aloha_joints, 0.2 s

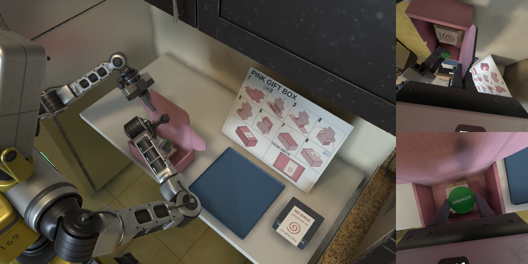R joints 56 19 -70 106 36 -98 71, 458 -29 904, 42 0 -91, 2 -100 0, 56. L joints 50 23 -32 80 81 -88 124, 529 76 975, 4 -71 -70, 100 2 3, 3. Torso joints 433. Base. Camera 42 -587 1904, 44 40 -80, 67 -75 0
[0.872, 0.408, -0.557, 1.390, 1.413, -1.533, 2.173, 0.03, 0.976, 0.329, -1.224, 1.845, 0.628, -1.706, 1.246, 0.51, 0.433, 0.000, 0.000, 0.000]

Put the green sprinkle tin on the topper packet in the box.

[0.872, 0.408, -0.557, 1.391, 1.413, -1.534, 2.173, 0.05, 0.930, 0.290, -1.266, 1.762, 0.562, -1.627, 1.247, 0.50, 0.433, 0.000, 0.000, 0.000]
